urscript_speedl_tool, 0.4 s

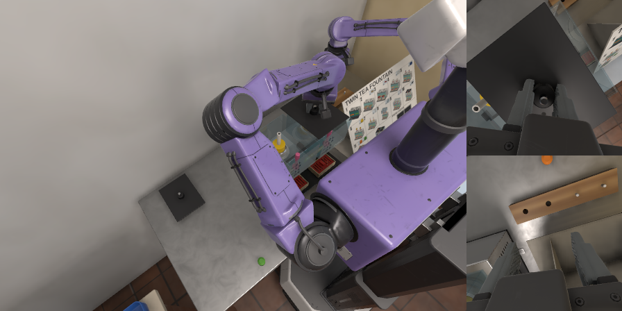R 314 761 860, 0 100 0, 88 0 48, 70. L 192 659 597, 4 96 26, 98 1 -18, 28. Base. Camera 1004, -11 83 54, 99 13 0

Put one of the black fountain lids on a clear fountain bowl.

speedl(in_tool([0.000, 0.000, 0.000, 0.00, 0.00, 0.00]), a=5) # right
rq_move(66) # right
speedl(in_tool([0.026, 0.030, 0.011, 0.00, 0.00, 0.00]), a=5) # left
rq_move(204) # left
set_base([0.000, 0.000, 0.000])
